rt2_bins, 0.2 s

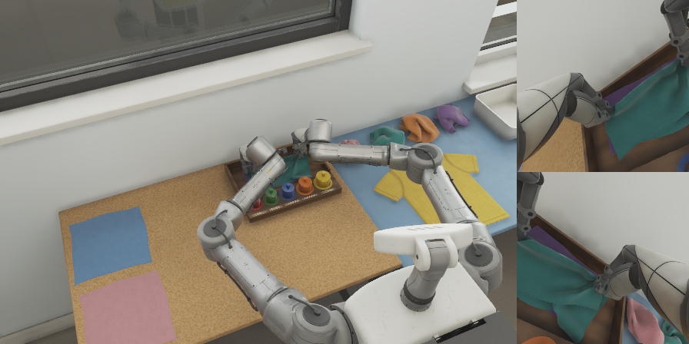R 831 -79 69, 1 0 -100, 100 2 1, 0, tips 17 44 135, 25 50 134, 8 54 136, -12 52 132. L 826 106 70, 1 0 -100, -100 -1 -1, 0, tips 18 -45 135, 27 -55 136, 5 -53 134, -11 -52 132. Base. Camera -311 506 1338, 64 -24 -73, -36 -93 -2

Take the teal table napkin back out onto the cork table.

0 128 128 131 128 128 128 254 128 128 128 128 128 128 128 128 128 128 128 128 128 128 131 128 128 128 255 128 128 128 128 128 128 128 128 128 128 128 128 128 128 128
